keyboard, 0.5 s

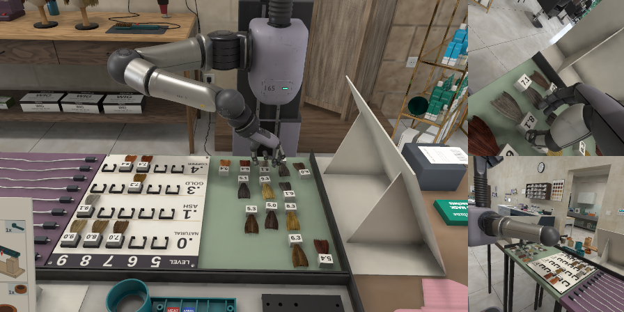R 92 529 721, 0 100 0, 100 0 -1, 34, tips 12 16 105, 20 62 106, 5 62 106, -8 33 56. Base. Camera 1433, 1 58 82, 100 -1 0

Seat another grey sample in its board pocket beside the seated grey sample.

> f21 x2 thumb 0 2 0 index 0 -3 0 middle 0 -3 0
